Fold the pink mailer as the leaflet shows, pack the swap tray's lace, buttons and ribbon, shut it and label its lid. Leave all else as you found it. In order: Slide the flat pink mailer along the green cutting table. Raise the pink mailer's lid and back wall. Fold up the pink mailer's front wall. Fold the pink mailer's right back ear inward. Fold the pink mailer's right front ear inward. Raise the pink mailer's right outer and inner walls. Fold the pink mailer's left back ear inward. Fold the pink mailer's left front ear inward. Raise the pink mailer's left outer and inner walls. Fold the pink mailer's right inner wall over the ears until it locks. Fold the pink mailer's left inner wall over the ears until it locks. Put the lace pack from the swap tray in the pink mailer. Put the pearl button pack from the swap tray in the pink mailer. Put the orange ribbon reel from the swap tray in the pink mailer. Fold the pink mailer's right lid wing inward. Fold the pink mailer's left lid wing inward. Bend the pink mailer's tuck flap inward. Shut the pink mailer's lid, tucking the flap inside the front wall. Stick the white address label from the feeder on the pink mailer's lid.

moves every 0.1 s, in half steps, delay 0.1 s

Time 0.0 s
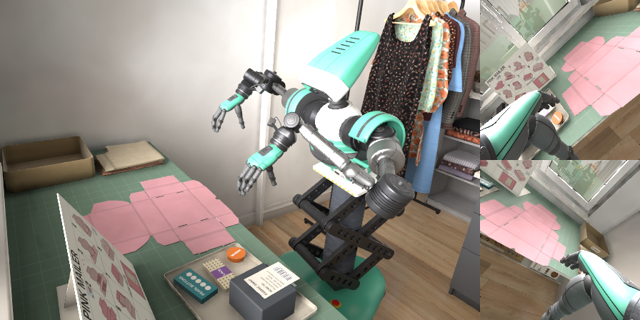C522 R495612606499600499410499457096t515488623i521606624m504606625r487607622l472604602e539582698 L520625501501600500591499543096t515512623i521394624m504394625r488393622l472396602e606611466

hold
R502492501 L502492501
R502478501499500502500e512468502 L502478501e497498507
R504460501e520438503 L502460501499500502500e498488516
R504444501e526412504 L504444501e500474522
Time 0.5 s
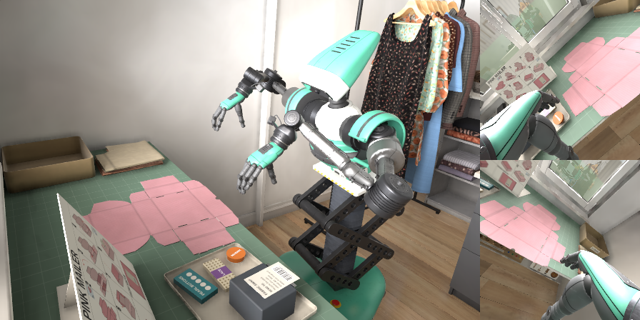C522 R495607606499600499410498457096t515488623i521606624m504606625r487607622l472604602e541576698 L520621501500600500591500542096t515512623i521394624m504394625r488393622l472396602e605610467

R506440502e526406499 L506438502e498466521
R501444503e524412499 L502444501e499466519
R497452501e520420499 L498452499e502464518
R498456499e518424498 L496458499e504462517
